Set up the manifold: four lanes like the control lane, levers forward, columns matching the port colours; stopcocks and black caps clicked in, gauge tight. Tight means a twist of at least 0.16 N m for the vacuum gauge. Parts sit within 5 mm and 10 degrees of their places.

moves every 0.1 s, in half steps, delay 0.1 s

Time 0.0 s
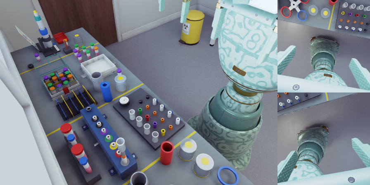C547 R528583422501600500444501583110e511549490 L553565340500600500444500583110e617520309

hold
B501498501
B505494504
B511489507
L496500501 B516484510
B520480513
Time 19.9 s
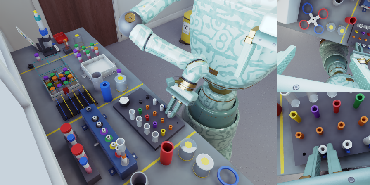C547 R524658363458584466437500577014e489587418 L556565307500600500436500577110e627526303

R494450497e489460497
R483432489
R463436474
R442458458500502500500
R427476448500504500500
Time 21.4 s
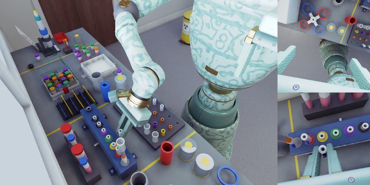C547 R476640329457585469442500582014e488577416 L556565307500600500436500577110e627525303

hold
R499502499
hold
hold
R500506500
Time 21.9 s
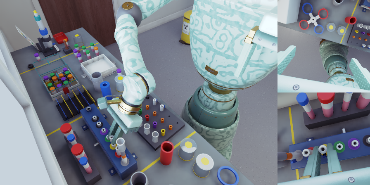C547 R473641327456584469442500582014e489578415 L556565307500600500436500577110e627525303

R499512499
R500516497
R501518499
R500528500
R501530501
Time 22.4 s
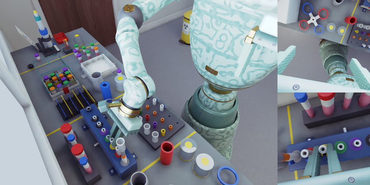C547 R473644326456584469442500582014e490580414 L556565307500600500436500577110e626525302

R501532501
hold
hold
hold
R501514501503500497500
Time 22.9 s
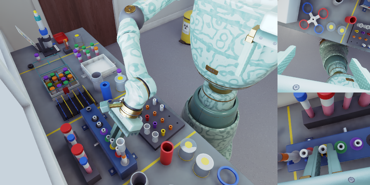C547 R473644326454583468442500582014e490581414 L557565307500600500436500577110e626526302

R501502501501500499500
R501498501
hold
hold
hold
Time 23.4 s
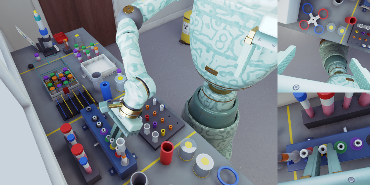C547 R473644326455583468442500582014e490581414 L556565307500600500436500577110e627525303

R501498501500500500511
hold
R503494503
R515478513
R532464527
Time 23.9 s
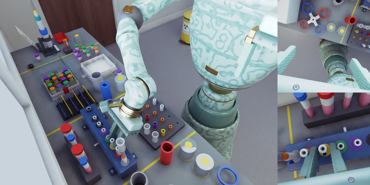C547 R473643327455583468443500582025e489580416 L556565307500600500436500577110e627525303

R548474546500498500500e471476531
R560494561e471484534
R566510570501498499500e476496535
R566518570501496499500e481504532
R567522571501496499500e487506527
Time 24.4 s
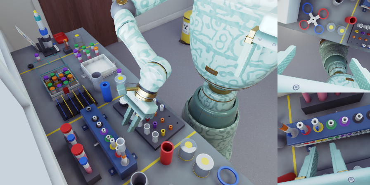C547 R486640339455583467441500581025e483576423 L556565307500600500436500577110e627526303

R567522571501496499500
R567522571501496499500
R567522571
R566522570503496500500
R564522568e503516500
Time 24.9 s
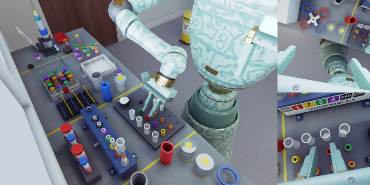C547 R506646360457584466438500578025e480581429 L556565307500600500436500577110e627525302

R557524559500498500500e506516494
R546522544
R527512524
hold
hold
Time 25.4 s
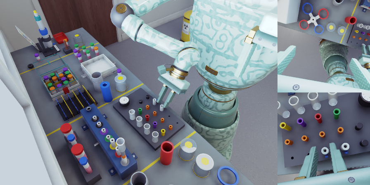C547 R517651371458583465436500577025e481584428 L556565307500600500436500577110e627526303

hold
R501500501
R501502501
R499514501
R499528501
R499532501
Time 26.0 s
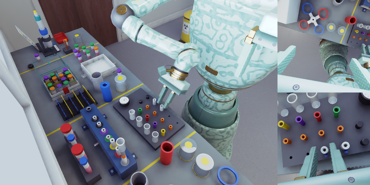C547 R517653371458584465436500577025e482585428 L556565307500600500436500577110e627526303

R500526500
R501514501
hold
R500500500
hold
R500500500500500500475
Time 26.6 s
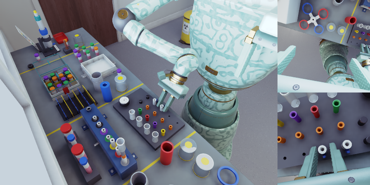C547 R517658371458584465437500577025e483589429 L556565307500600500436500577110e627526303

R501498501
hold
hold
R500496500
R500480500
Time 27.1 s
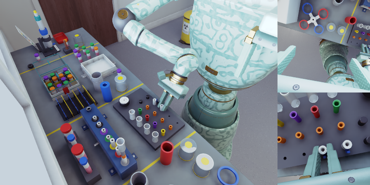C547 R517658371458584465436500577014e483589429 L556565307500600500436500577110e627526303

R499460499
R485436487
R468426476
R442444456500502500500
R423470441500504500500
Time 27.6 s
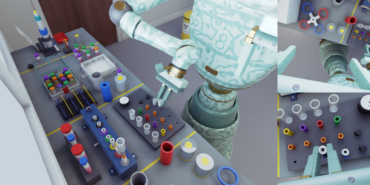C547 R512644367458584465436500577014e479578430 L556565307500600500436500577110e627526303

R413486434500506500500e494484506
R412490433e499488499
R412490430499504501500
R413490431499504501500
R413492431497504500500
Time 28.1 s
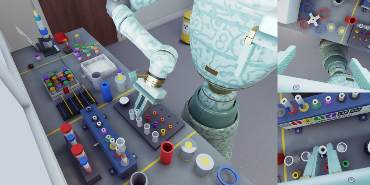C547 R488640349457584468440500580014e479576429 L556565307500600500436500577110e627526303

R413496434497504500500
R423504444
R438508454
R463506474
hold
